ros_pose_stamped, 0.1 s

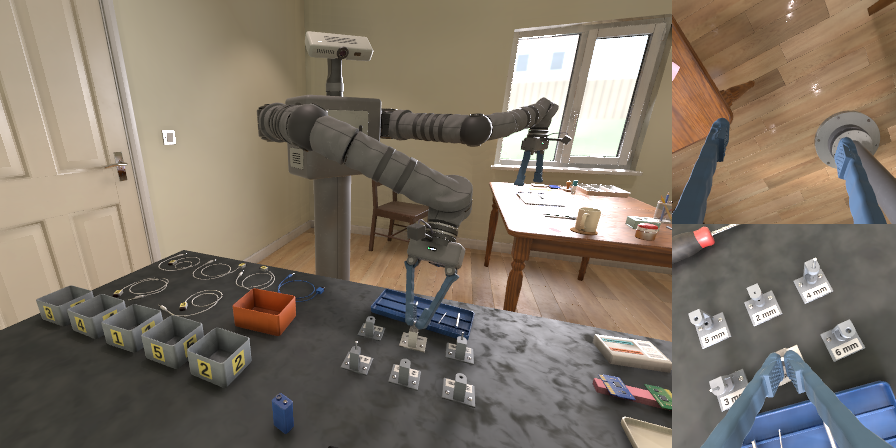R 686 -238 49, 17 -46 -87, -94 -35 0, 2. L 441 615 204, 0 0 -100, 0 -100 0, 124. Camera 1030 -643 407, -80 51 -30, 54 84 0
right_pose: {position: {x: 0.6864, y: -0.2379, z: 0.0493}, orientation: {x: 0.795, y: -0.553, z: 0.205, w: 0.144}}
right_gripper: {position: 0.0022}
left_pose: {position: {x: 0.4411, y: 0.6148, z: 0.2043}, orientation: {x: -1.000, y: 0.000, z: 0.000, w: 0.000}}
left_gripper: {position: 0.1240}

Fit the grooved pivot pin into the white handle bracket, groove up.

right_pose: {position: {x: 0.6862, y: -0.2379, z: 0.0485}, orientation: {x: 0.795, y: -0.553, z: 0.204, w: 0.143}}
right_gripper: {position: 0.0172}
left_pose: {position: {x: 0.4410, y: 0.6149, z: 0.2043}, orientation: {x: -1.000, y: 0.000, z: 0.000, w: 0.000}}
